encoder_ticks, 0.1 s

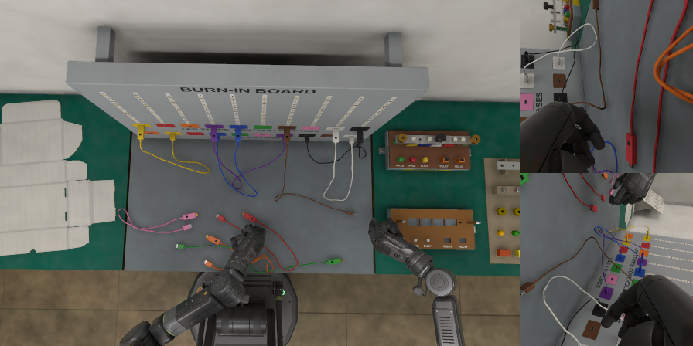R joints -30 65 19 102 123 -43 -136, 408 -424 163, 81 0 -59, 0 100 0, 16, tips 15 25 124, 15 69 125, 6 43 74, -10 40 66, -21 39 59. L joints 6 9 -54 112 -21 -64 -17, 374 -24 59, 59 31 -74, -47 88 0, 16, tips 17 -25 106, 17 -70 108, 7 -43 75, -10 -40 66, -21 -39 60. Torso joints 382. Base. Camera 402 -62 1275, 13 -1 -99, 1 -100 1
1705,2792,2267,3206,3448,1563,499,16,15,25,124,15,69,125,6,43,74,-10,40,66,-21,39,59,2116,2152,1439,3321,1807,1322,1851,16,17,-25,106,17,-70,108,7,-43,75,-10,-40,66,-21,-39,60,382,0,0,2048

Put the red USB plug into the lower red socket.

1705,2792,2267,3207,3448,1563,499,16,15,25,124,15,69,125,6,43,74,-10,40,66,-21,39,58,2089,2115,1458,3294,1672,1291,1914,16,17,-25,107,17,-70,108,7,-43,75,-10,-40,66,-21,-39,60,382,0,0,2048
